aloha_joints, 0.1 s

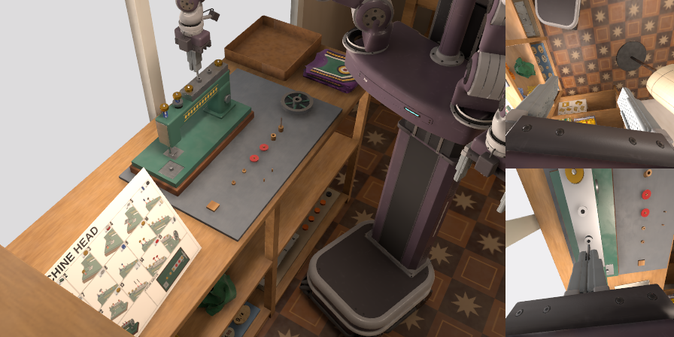R joints 40 59 -17 90 0 47 -60, 441 -505 307, 1 -1 -100, -35 94 -1, 4. L joints 36 -19 45 100 0 54 -36, 294 359 432, 0 0 -100, 0 100 0, 94. Torso joints 935. Base. Camera 1072 623 1230, -41 -55 -73, -80 60 -1
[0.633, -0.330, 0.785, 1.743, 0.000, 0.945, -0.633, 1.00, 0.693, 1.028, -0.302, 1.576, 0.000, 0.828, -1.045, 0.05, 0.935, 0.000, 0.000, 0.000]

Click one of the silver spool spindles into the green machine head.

[0.633, -0.330, 0.785, 1.743, 0.001, 0.945, -0.633, 1.00, 0.699, 1.025, -0.299, 1.584, 0.000, 0.821, -1.051, 0.00, 0.935, 0.000, 0.000, 0.000]
